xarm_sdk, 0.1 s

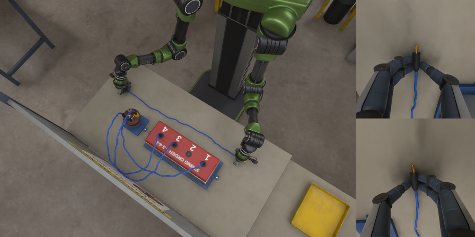R 505 -416 838, -3 0 -100, -100 -4 3, 12, tips 0 -17 146, 12 13 148, -12 12 148. L 479 391 838, -3 1 -100, 100 -7 -3, 13, tips 0 17 146, 12 -14 147, -12 -12 147. Base. Camera 839 330 2313, -23 -23 -95, -57 82 -6
right.set_servo_cartesian([505.2, -416.3, 838.0, 178.5, -0.1, -87.6])
right.set_gripper_position(82)
right.move_thumb(0.0, -16.9, 146.2)
right.move_index(11.5, 12.7, 147.8)
right.move_middle(-11.5, 12.2, 147.9)
left.set_servo_cartesian([479.3, 390.8, 837.6, -178.1, -0.4, 86.0])
left.set_gripper_position(85)
left.move_thumb(0.0, 16.6, 145.6)
left.move_index(11.5, -14.3, 147.1)
left.move_middle(-11.5, -11.7, 147.4)
base.move(0.0, 0.0, 0.0)

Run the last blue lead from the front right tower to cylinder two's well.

right.set_servo_cartesian([505.1, -416.5, 835.2, 178.2, 0.0, -87.6])
right.set_gripper_position(0)
right.move_thumb(0.0, 2.1, 136.5)
right.move_index(11.5, -2.2, 140.2)
right.move_middle(-11.5, -3.2, 140.3)
left.set_servo_cartesian([478.2, 390.2, 835.0, -177.7, -0.3, 86.0])
left.set_gripper_position(0)
left.move_thumb(0.0, 5.2, 140.6)
left.move_index(11.5, -4.9, 143.1)
left.move_middle(-11.5, -2.2, 142.9)
base.move(-0.1, 0.0, 0.0)
